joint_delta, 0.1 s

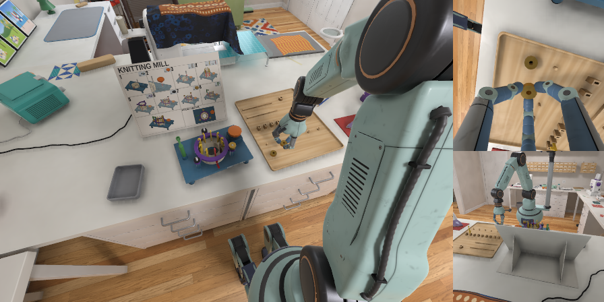R joints 23 17 113 8 40 -16, 384 -164 69, 0 1 -100, 98 -21 -1, 21, tips 0 -18 146, 17 10 146, -16 9 146. Torso joints 154. Camera 49 189 642, 53 -16 -83, -30 -96 0

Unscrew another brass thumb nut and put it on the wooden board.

R512528507502464518485t500511495i486491492m513493493
